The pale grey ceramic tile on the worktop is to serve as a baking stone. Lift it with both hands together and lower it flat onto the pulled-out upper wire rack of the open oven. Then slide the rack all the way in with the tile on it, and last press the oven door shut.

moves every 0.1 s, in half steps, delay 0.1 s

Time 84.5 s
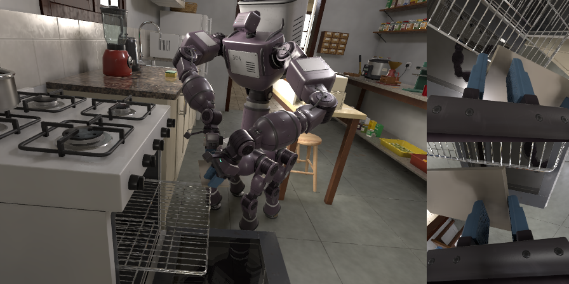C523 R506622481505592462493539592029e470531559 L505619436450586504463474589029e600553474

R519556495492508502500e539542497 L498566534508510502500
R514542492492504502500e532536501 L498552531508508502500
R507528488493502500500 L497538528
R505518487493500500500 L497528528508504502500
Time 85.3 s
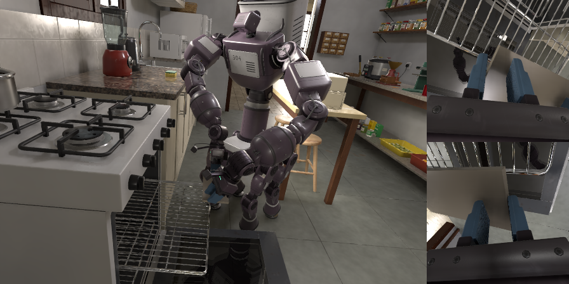C523 R510636483500592461500539592029e477539560 L506633438448585508471474592029e598560478

R491498483 L487510522
R482504483 L480516523
R470514484 L467524524
R459520483 L458530524
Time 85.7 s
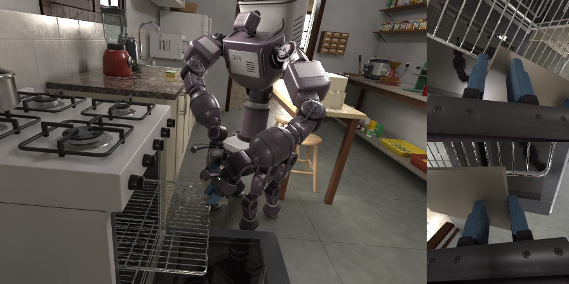C523 R509638484501592461500539592029e476541560 L504635438448585508471474592029e594562478

R452526483 L449534523
R450528482 L446536524
R449528484 L446538524507500500500
R450526482 L446538524
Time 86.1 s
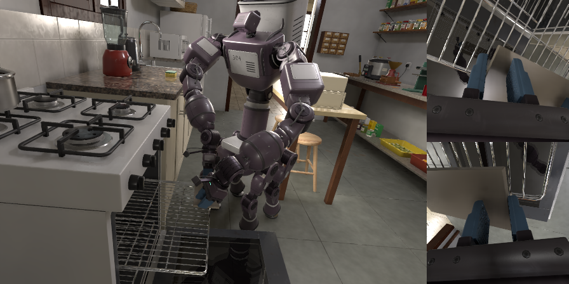C523 R500645484501592461500539592029e475547563 L496641438448585508471474592029e582566481

R456524483 L451534524
R466522482 L461532523
R478516482 L474528524
R488512481 L481524524
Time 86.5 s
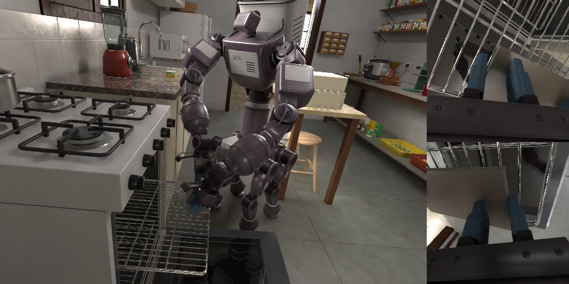C523 R492651484501592461500539592029e476553566 L488648438449585508470474592029e569568486

R494510483 L488520523
R499508483 L490518524
R499504483 L492516525
R500500481
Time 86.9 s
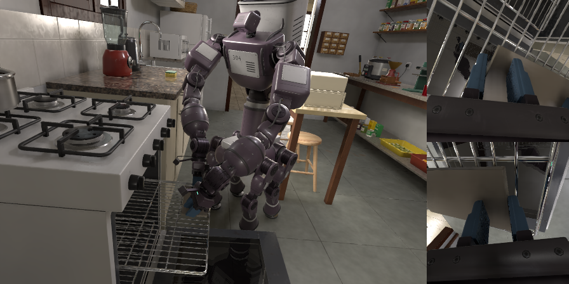C523 R492654484500592461500539592029e479556567 L487651439449585507470474592029e566568488

R499500483493498500500 L493512524
hold
hold
R498504480
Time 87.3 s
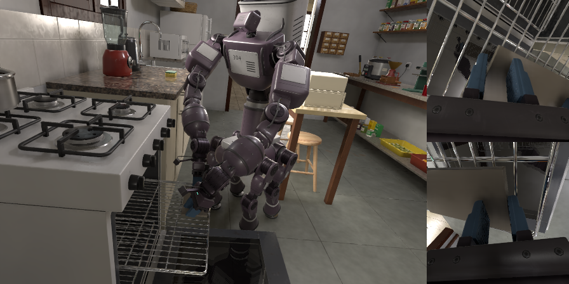C523 R492654484500592461500539592028e479556567 L488651439448585507470474592029e565568488

R498508480
hold
hold
hold
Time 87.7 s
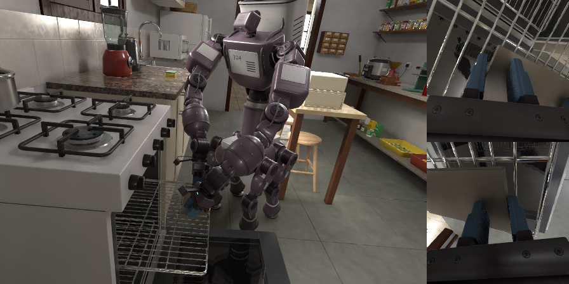C523 R492654484500592462500538592029e480557567 L488651439448585507470475592029e565568488

R499502483 L491510523
R498500485 L492506521
R498498492 L492504514
R498498499 L491504507
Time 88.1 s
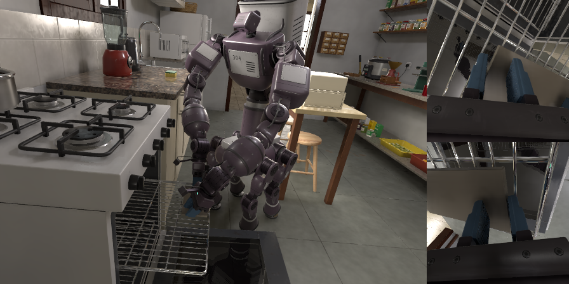C523 R492654484500592461500539592027e478556567 L488651438449586508470474592028e565568487

R498498503 L492504502
R498498508497498501510 L494500499
R497496510 L498496496502500501510
R496492507 L500490496500500500500
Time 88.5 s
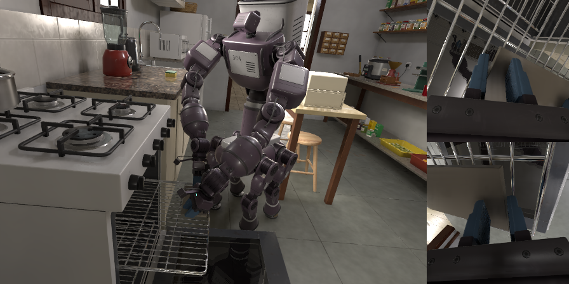C523 R492654485500591458499542591026e475554567 L487651438448585511471471591026e561567488

R499482506503500499500 L505480496
R503472507505500499495 L510468494498500496500
R506462506508502498500e479460488 L516454496496500495500
R510456503509504496500 L523448497494500494489
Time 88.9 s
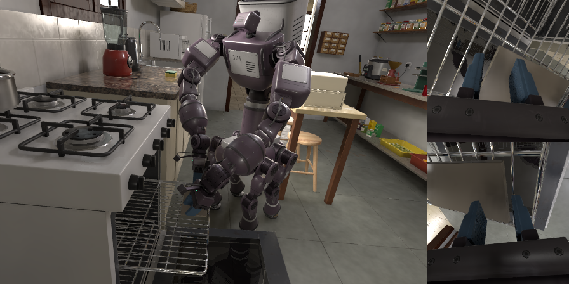C523 R492648486501592461500539592037e471548565 L488644437450586509470473592037e570565484

R513448501512504495500 L528444500494500494500
R513444498512502495496 L527444502494500494488
R510434494509502496500 L527452505494502499500
R512426491504500498508 L526464506492504502496
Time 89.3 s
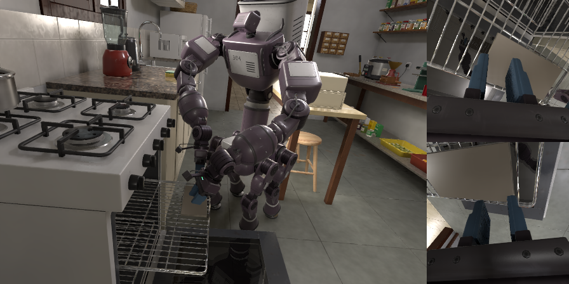C523 R495636486503595468503532595030e467539563 L494633437453588504469479593025e584559477

R508412486499498497500 L524476507490506508500
R506404482496496500506e477426491 L521486508490508513500
R505398480493496500500e479422492 L521492508489510514500
R505396480493494500506e480424495 L521494508488510516496
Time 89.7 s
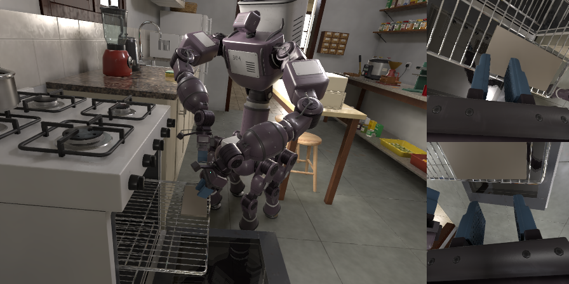C523 R497616482504594465501535594041e462523561 L498629438447585500476485596023e594557476

R502396480493494500500e479428499 L519496511488510516500
R503396479491494499506e483430501 L520496510488508516497
R506394478491494499500 L520496510488508516500
R505394480493496500506 L522496511489510519500
